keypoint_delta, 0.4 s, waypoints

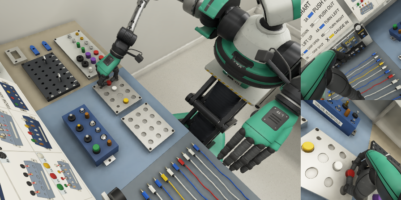R -90 709 591, 0 100 0, -74 0 -67, 8, tips 18 31 106, 18 63 108, 6 44 67, -10 40 60, -21 40 54. L 269 431 209, 0 100 0, 74 0 67, 96, tips 15 12 123, 21 -106 124, 4 -106 125, -13 -107 122, -28 -104 102. Base. Camera 727, 11 80 59, 99 -13 0

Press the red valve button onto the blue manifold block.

R499463494494500494505500505t500505498i501494497m500500496r500501498l500501497 L500500500 B500500500
